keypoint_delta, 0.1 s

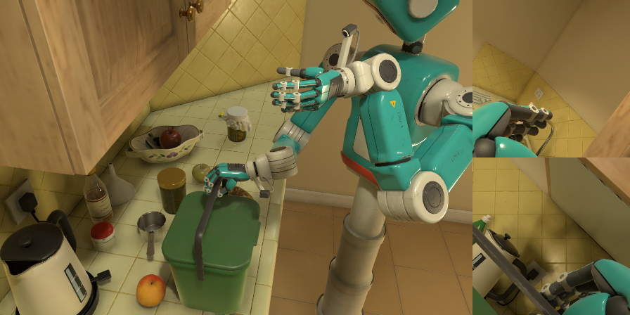R -51 524 602, -61 78 -15, -79 -60 7, 6, tips 10 21 82, 14 37 83, 3 38 83, -8 38 80, -18 34 72. L 64 216 494, -98 -2 18, 17 5 98, 63, tips 10 8 81, 14 -69 82, 3 -70 83, -8 -70 80, -19 -69 68. Camera 1716, 0 58 81, 100 0 0

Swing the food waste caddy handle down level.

R485499501500500503509508502t500505500i500496500m500495500r500495500l500500500 L500500500
